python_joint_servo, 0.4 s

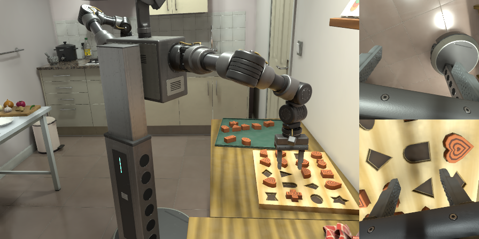R joints 82 121 -110 103 -65 -4 36, 81 -699 868, -4 -3 -100, -57 82 0, 62. L joints -12 123 7 119 -68 24 129, 371 516 1097, 0 0 -100, 0 -100 0, 110. Torso joints 760. Base. Camera -939 -1059 1433, 71 62 -34, 65 -76 -5
right.servo_j([1.438, 2.105, -1.913, 1.790, -1.135, -0.069, 0.634])
right.gripper.move(0.062)
left.servo_j([-0.207, 2.142, 0.120, 2.070, -1.181, 0.428, 2.251])
left.gripper.move(0.110)
torso.move(0.760)
base.move(0.000, 0.000, 0.000)

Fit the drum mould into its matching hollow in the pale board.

right.servo_j([1.473, 1.922, -1.891, 1.945, -1.202, -0.135, 0.889])
left.servo_j([-0.206, 2.142, 0.119, 2.069, -1.182, 0.428, 2.249])
